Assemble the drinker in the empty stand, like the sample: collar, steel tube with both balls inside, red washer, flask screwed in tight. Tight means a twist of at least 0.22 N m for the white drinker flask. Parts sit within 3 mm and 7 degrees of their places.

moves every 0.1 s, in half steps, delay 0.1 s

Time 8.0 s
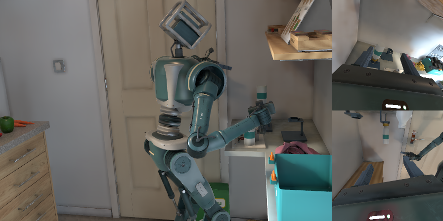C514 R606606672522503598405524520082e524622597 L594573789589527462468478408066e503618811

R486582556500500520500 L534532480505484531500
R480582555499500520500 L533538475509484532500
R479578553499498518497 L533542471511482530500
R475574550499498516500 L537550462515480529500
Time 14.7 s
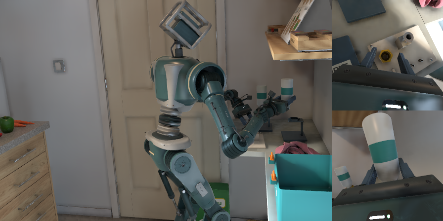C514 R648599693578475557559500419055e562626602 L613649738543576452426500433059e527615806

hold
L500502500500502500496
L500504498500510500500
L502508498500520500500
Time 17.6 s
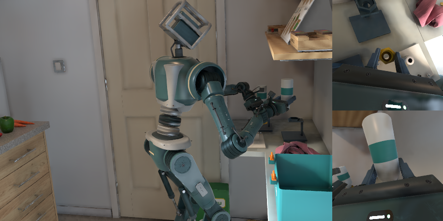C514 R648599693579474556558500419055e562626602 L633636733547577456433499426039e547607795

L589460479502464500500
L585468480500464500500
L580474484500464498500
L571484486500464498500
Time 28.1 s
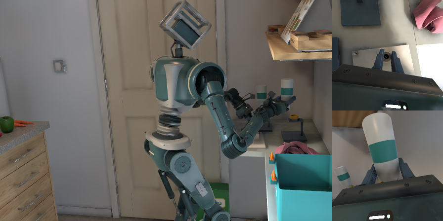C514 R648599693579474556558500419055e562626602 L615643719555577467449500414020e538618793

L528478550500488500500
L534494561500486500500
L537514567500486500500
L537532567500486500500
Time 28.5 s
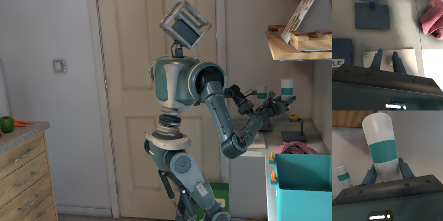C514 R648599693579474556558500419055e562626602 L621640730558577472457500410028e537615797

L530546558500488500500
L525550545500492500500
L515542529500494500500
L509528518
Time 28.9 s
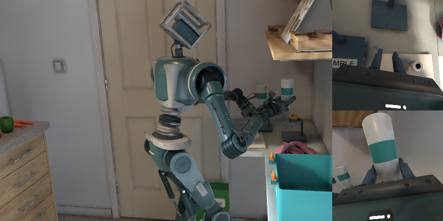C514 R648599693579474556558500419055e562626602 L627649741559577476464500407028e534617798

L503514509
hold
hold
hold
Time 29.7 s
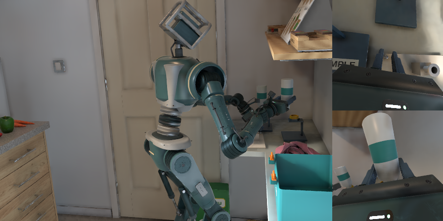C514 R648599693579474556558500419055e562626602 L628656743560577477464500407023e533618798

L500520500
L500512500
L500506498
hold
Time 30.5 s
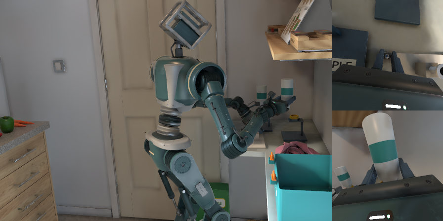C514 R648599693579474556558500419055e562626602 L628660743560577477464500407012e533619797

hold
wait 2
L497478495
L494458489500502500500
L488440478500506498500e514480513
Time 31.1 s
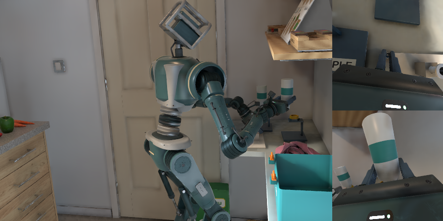C514 R648599693579474556558500419055e562626602 L628657742560577477464500407011e533618797

L480436464500508500500
L472438448500510500500
L466448437500512500500
L461466430500514500500
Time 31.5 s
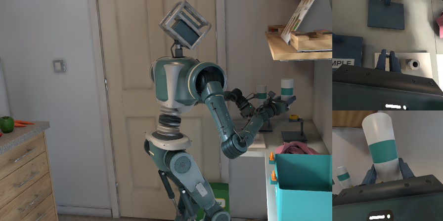C514 R648599693579474556558500419055e562626602 L623644733559576473459500409011e537616798

L461484430500514500500
L469500444500512500500
L477512459500510500500
L487516480
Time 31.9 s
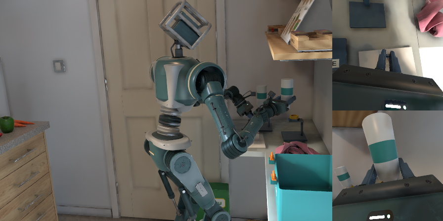C514 R648599693579474556558500419055e562626602 L616641721556576468450500413011e538617794

L495512491
hold
hold
hold
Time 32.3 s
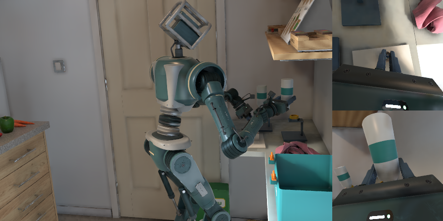C514 R648599693579474556558500419055e562626602 L615643719556576467449500414011e538618794

L500500500500500500529
hold
hold
hold
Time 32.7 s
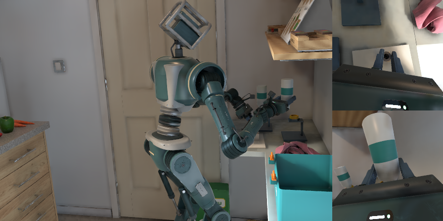C514 R648599693579474556558500419055e562626602 L615643719556576467449500414029e538618794

hold
hold
hold
hold
L502506502
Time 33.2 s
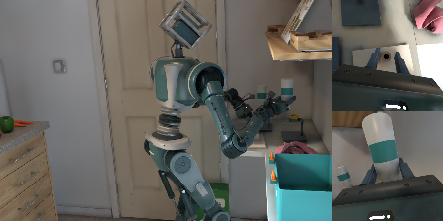C514 R648599693579474556558500419055e562626602 L615643719556576467449500414040e538618794

L502510502
L502512502
L500508500
hold
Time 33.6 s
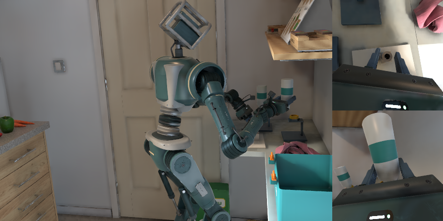C514 R648599693579474556558500419055e562626602 L615645719556576467449500414040e537619794

hold
L500500500500500502484
hold
L500500500500500500500
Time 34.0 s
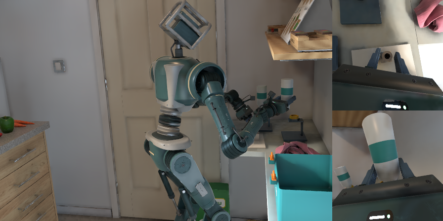C514 R648599693579474556558500419055e562626602 L615646719555577467449500414029e537619794

L500500500
hold
hold
L500478500
L500458500
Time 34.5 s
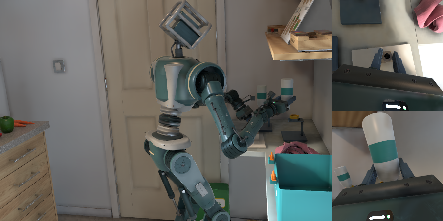C514 R648599693579474556558500419055e562626602 L615646719555577467449500414028e538618794

L502442500
L506440501
L520438501500498500500
L536440504500496500500
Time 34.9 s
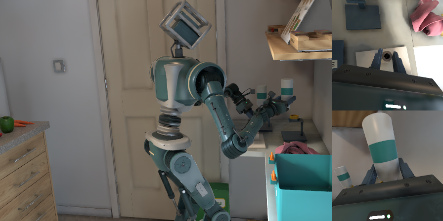C514 R648599693579474556558500419055e562626602 L616634719555577467449500414028e543614794

L557442508500492500500
L576446509500492500500
L590452510500492500500
L596458511500492498500
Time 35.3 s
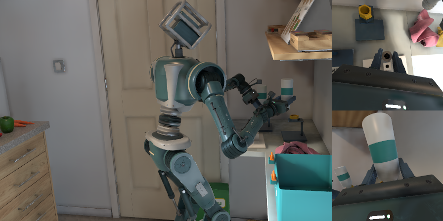C514 R648599693579474556558500419055e562626602 L629622721556577470453500412028e553605789

L600462511500492498500
L601466514500492498500
L603472514500492498500
L599482513500490498500
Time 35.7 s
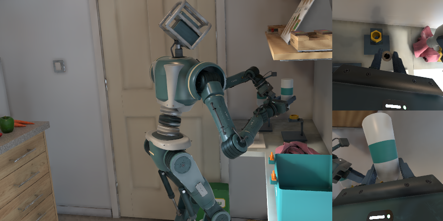C514 R648599693579474556558500419055e562626602 L650614723558577473458500409028e563595780

L583492511500490498500
L565500509500492498500
L543504508500494498500
L524506504
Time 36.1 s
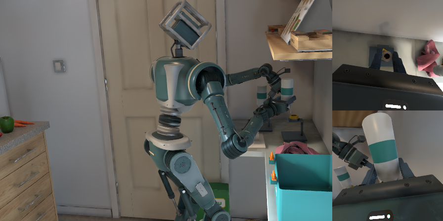C514 R648599693579474556558500419055e562626602 L666613725560577477464500407028e568588771

L508506501
hold
hold
hold
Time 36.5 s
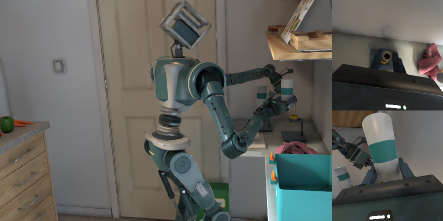C514 R648599693579474556558500419055e562626602 L668614725560576477465500406028e569588770

L502512500
L502524498
L502532498
L500530500
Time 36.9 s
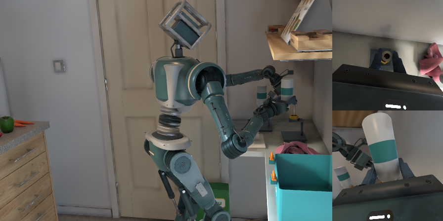C514 R648599693579474556558500419055e562626602 L668617725560577477465500406028e568590769

L500534500
L500536500
L500538500
L498536500
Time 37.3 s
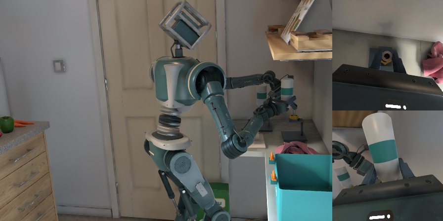C514 R648599693579474556558500419055e562626602 L668624725560576477465500406028e567593769

L500528500
L500518500500500500510
L500510500500500500509
hold
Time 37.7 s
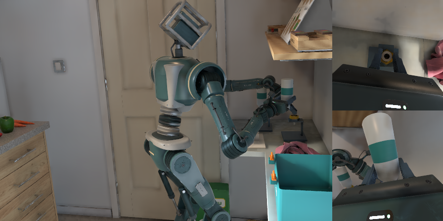C514 R648599693579474556558500419055e562626602 L668629725560576477465500406037e567595768

L500500500
hold
hold
L478488500500500502500
L453476502502500502503
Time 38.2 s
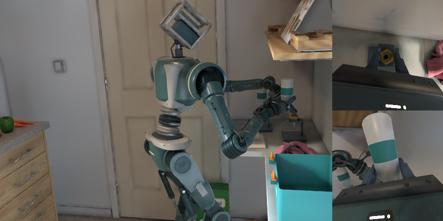C514 R648599693579474556558500419055e562626602 L667629725560577477465500406037e566595769

L426482503501500504500
L410496503501500504500
L400516503501500504500e454546555
L396528504501500504500e447550550
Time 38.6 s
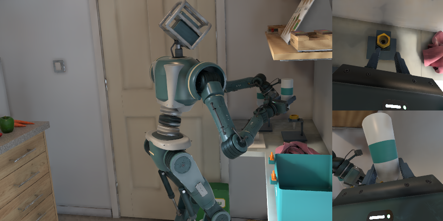C514 R648599693578474556558500419055e562626602 L649627726558578479465501406040e559602782

L396538504501500504500
L398544502501500504503
L398550502
L400552503499500504500
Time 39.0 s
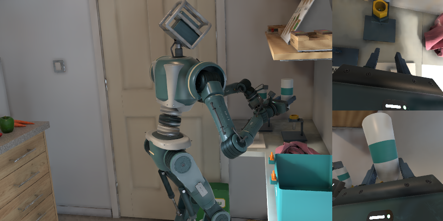C514 R648599693579474556558500419055e562626602 L628636727557579479465501406043e547612791

L400554503501500506500
L406554502
L413552501501502504500
L422546503
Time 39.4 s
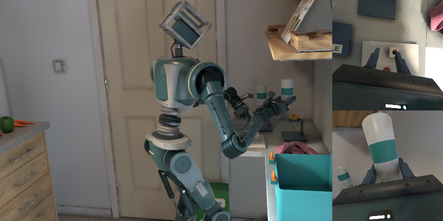C514 R648599693579474556558500419055e562626602 L608647727555581480465500406043e533619797

L443534502
L463524502500500502500
L484510499
hold
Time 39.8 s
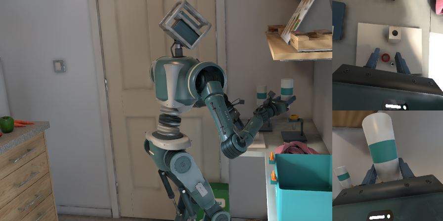C514 R648599693579474556558500419055e562626602 L600652727554582479465500406043e527621799

hold
L500500500
L500502500500498500497
L500508502501490504500
L500516502503482509496
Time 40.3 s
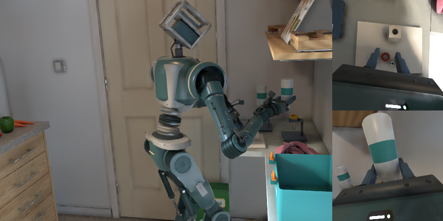C514 R648599693579474556558500419055e562626602 L599653727553582481467500406040e527622798

L502520502504480511500
L502522502504480511500
L500522502503486507500
L498522502501492504500
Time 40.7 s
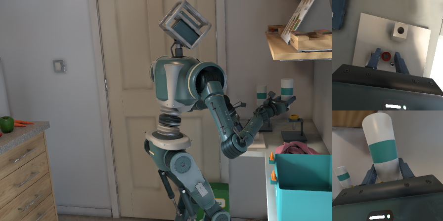C514 R648599693579474556558500419055e562626602 L600658728550586490480500402038e529624793

L498518502
L500512500
L500506500
L500502500
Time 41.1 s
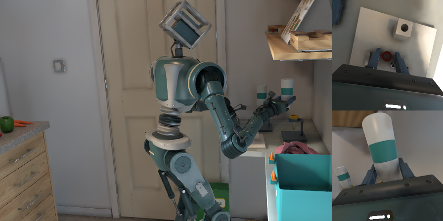C514 R648599693579474556558500419055e562626602 L600660728549587491481500402038e528625793

hold
L500500500500500500486
hold
hold
hold
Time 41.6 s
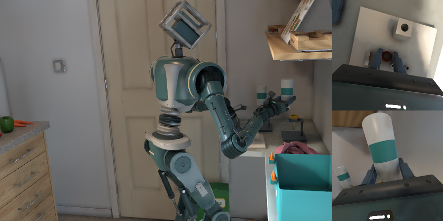C514 R648599693579474556558500419055e562626602 L599660728549587491481500402027e528625793

hold
hold
L506478499
L516452499
L533432498
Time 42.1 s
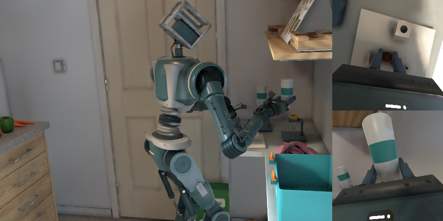C514 R648599693579474556558500419055e562626602 L601656728549587491481500402027e531624792

L547428498
L561428499
L571432498
L582440498
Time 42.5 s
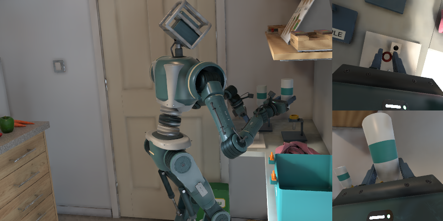C514 R648599693579474556558500419055e562626602 L613641727549587491481500402027e542617789

L590446497
L594454496
L596462496
L598470497
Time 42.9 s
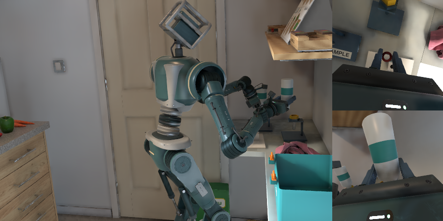C514 R648599693579474556558500419055e562626602 L632631727548587491481500402027e555608782

L602474498
L602480498
L600486497
L594492498
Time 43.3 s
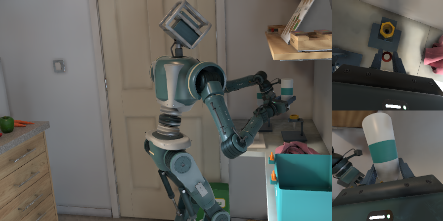C514 R648599693579474556558500419055e562626602 L653627726548587490481500402027e565597771

L584498498
L563506499e524450445
L545512500500498498500e516460456
L526512503e507480473
